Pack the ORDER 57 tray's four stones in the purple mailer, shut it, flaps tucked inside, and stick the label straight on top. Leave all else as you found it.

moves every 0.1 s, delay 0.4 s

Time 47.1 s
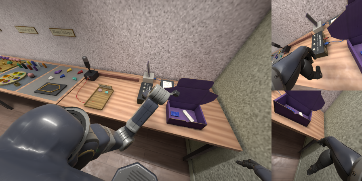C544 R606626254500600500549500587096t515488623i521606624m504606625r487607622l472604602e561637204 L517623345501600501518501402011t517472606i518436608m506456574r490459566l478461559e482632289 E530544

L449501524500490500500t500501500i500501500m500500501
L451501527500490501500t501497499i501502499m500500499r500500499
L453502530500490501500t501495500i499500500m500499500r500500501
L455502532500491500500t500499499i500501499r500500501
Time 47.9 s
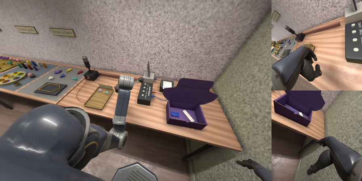C544 R606626254500600500549500587096t515488623i521606624m504606625r487607622l472604602e561637204 L473623365500600500547500412006t518469606i518440608m506456574r490460566l478461559e474632294 E530544

L457503535501490501500m500500501
L458503535501491501500t500500501m500500501r500500501l500500501
L458502536500491500500
L460505534500491500500
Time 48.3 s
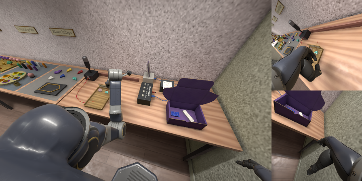C544 R606626254500600500549500587096t515488623i521606624m504606625r487607622l472604602e561637204 L454625381501600500560500420003t518467605i518441607m506456573r490460565l479461559e472627304 E530544

L466513528501492501500
L476520520501494501500
L489523510
L498520502
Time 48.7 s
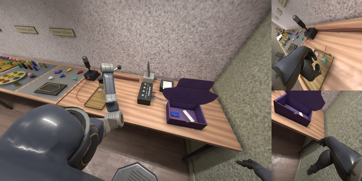C544 R606626254500600500549500587096t515488623i521606624m504606625r487607622l472604602e561637204 L435627396501600499570499429004t517467606i518439607m506456575r490460566l478461560e467620315 E530544

L501511499
L501502499
hold
hold
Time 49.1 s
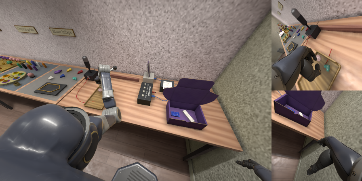C544 R606626254500600500549500587096t515488623i521606624m504606625r487607622l472604602e561637204 L428636401500600499574499432004t517467606i518439607m506456575r490460566l478461560e465619316 E530544

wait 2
L501499498
hold
L501499499
hold
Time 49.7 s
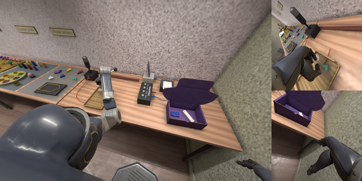C544 R606626254500600500549500587096t515488623i521606624m504606625r487607622l472604602e561637204 L428637402500600500574500432004t517467606i518439607m506456575r490460566l478461560e465620315 E530544

hold
L500510499
L500521498
L500527498
L501528498
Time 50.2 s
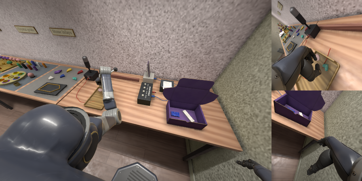C544 R606626254500600500549500587096t515488623i521606624m504606625r487607622l472604602e561637204 L429637401500600500574500432004t517467606i518439607m506456575r490460566l478461560e465620315 E530544

L501525498
L500520498
L499515499
L499511498501501500500
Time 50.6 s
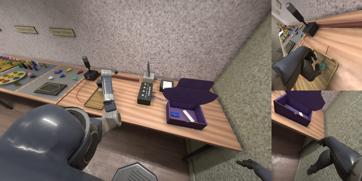C544 R606626254500600500549500587096t515488623i521606624m504606625r487607622l472604602e561637204 L429646401500600499574500432004t517467606i518439607m506456575r490460566l478461560e465623311 E530544

L499505494501505500500
L499500490500509500500
L498500488500511500500
L498500488500512500500
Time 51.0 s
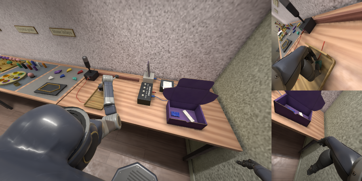C544 R606626254500600500549500587096t515488623i521606624m504606625r487607622l472604602e561637204 L429655401500600500573500432004t517467606i518439607m506456575r490460566l478461560e465625309 E530544

L499499488500512500500
L499500488500511500500t500501501
L498500488500511499500
L498500488500512499500
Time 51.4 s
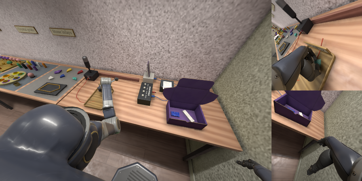C544 R606626254500600500549500587096t515488623i521606624m504606625r487607622l472604602e561637204 L429656397500600500564500423004t518466606i518439607m506456575r490460566l478461560e464629304 E530544

L498500488500512500500t500501500
L499498489500510500500
L500491493500506500500
L499483497t500505501i499495501
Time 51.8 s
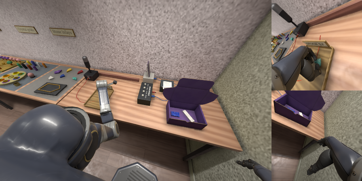C544 R606626254500600500549500587096t515488623i521606624m504606625r487607622l472604602e561637204 L428656392500600500549500413004t518467606i518439607m506456575r490460566l478461560e462631299 E530544

L500478499500502500500t499513500i498487500
L500477499500504500500t498515501i498485500
L500480499500510500500t498510500
L501483499500515500500t498505500
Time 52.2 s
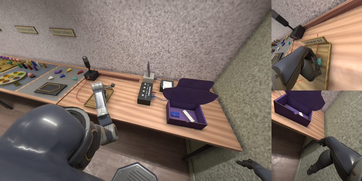C544 R606626254500600500549500587096t515488623i521606624m504606625r487607622l472604602e561637204 L428653389500600500538500407005t517468606i518438607m506456575r490460566l478461560e461632298 E530544

L500485498500517500500t499502500
L501485498500518500500t501501500
L501485498500518500500
L501486498500516499500
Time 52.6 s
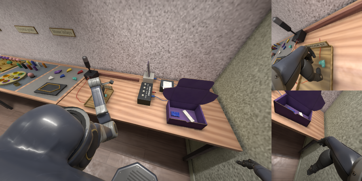C544 R606626254500600500549500587096t515488623i521606624m504606625r487607622l472604602e561637204 L428644389500600500527500404027t516482607i516423608m506456575r490460566l478461560e460630301 E530544

L500491499500510499500
hold
hold
hold
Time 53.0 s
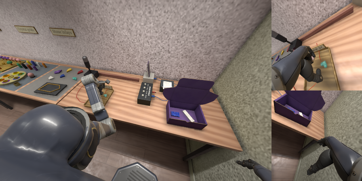C544 R606626254500600500549500587096t515488623i521606624m504606625r487607622l472604602e561637204 L429638388499600500501500400029t516483607i516423608m506456575r490460566l478461560e456627305 E530544

hold
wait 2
L500500499
hold
hold
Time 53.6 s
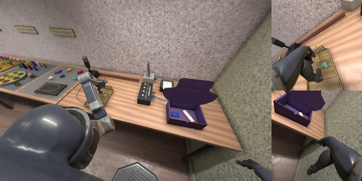C544 R606626254500600500549500587096t515488623i521606624m504606625r487607622l472604602e561637204 L429637388500600500495500400029t516483607i516423608m506456575r490460566l478461560e456627306 E530544

hold
L500512500500496500500
L500525502500492500500
L501532503500490500500
L501532503500490500500
L501529501500493500500
L500524500
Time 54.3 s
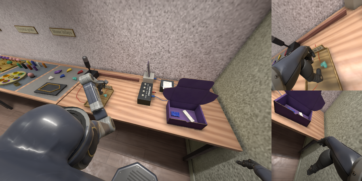C544 R606626254500600500549500587096t515488623i521606624m504606625r487607622l472604602e561637204 L429643389500600500501500400029t516483607i516423608m506456575r490460566l478461560e457629304 E530544

L500518499
L500513499501500501500
L500507499
hold
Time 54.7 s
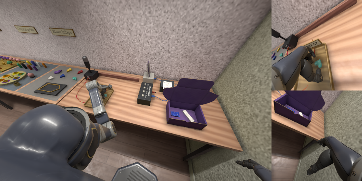C544 R606626254500600500549500587096t515488623i521606624m504606625r487607622l472604602e561637204 L429656390501600499511499401029t516483607i516423608m506456575r490460566l478461560e459631299 E530544

Lt500494499i500505500
hold
hold
Li501505500
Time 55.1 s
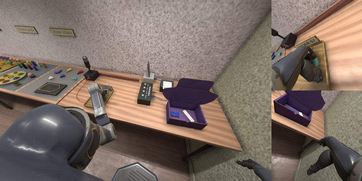C544 R606626254500600500549500587096t515488623i521606624m504606625r487607622l472604602e561637204 L429659390500600500511500401029t516483607i516423607m506456575r490460566l478461560e459632297 E530544

hold
Lt500501501i500504501
Lt500504501i500504501
Li500504501
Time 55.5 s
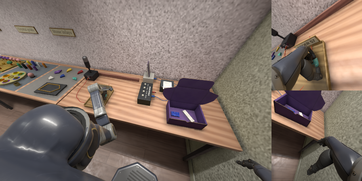C544 R606626254500600500549500587096t515488623i521606624m504606625r487607622l472604602e561637204 L429659390500600501511501401020t516477606i517428607m506456575r490460566l478461560e459632297 E530544

Li500505500
Li501505500
Li500500501
Lt500497500i500501500m500500499r500500499l501500499
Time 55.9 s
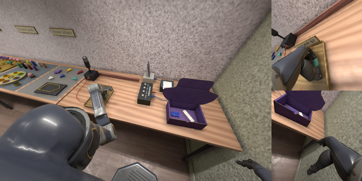C544 R606626254500600500549500587096t515488623i521606624m504606625r487607622l472604602e561637204 L429659390500600501511501401020t516480606i517432607m506457574r490460566l478461560e459632297 E530544

Lt500496499i500502499m500500497r500500497l501500497
Lt500495499i500503499
L499499499t501497499i501504499m500500497r500500497
L499495499m500500497r500500497l500500498
L500492499t500498499m500500497l500500498
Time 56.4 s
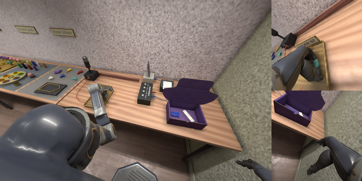C544 R606626254500600500549500587096t515488623i521606624m504606625r487607622l472604602e561637204 L429659390500600500511500401019t516480607i518435607m506457574r490460566l479461559e459632297 E530544

L500490500m500500497r500500497l500500498
L500492500
L500495499m500500497r500499498l500499498
hold
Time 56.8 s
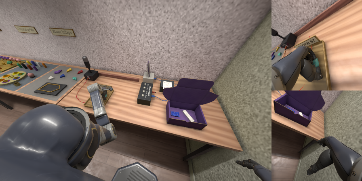C544 R606626254500600500549500587096t515488623i521606624m504606625r487607622l472604602e561637204 L429658390500600500511500401017t517477606i518434608m506456570r490460562l479461556e459632297 E530544

hold
L500500499m500499499r499499499l500499499
L500495499
L500486499
